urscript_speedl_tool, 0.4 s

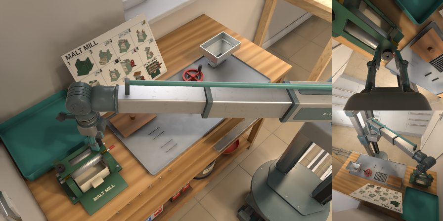R -244 806 485, 0 100 0, 14 0 99, 36. Base. Camera 970, -1 79 61, 100 1 0

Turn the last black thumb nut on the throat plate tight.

speedl(in_tool([0.000, 0.000, 0.000, 0.00, 0.00, 2.05]), a=5)
rq_move(252)
set_base([0.000, 0.000, 0.000])
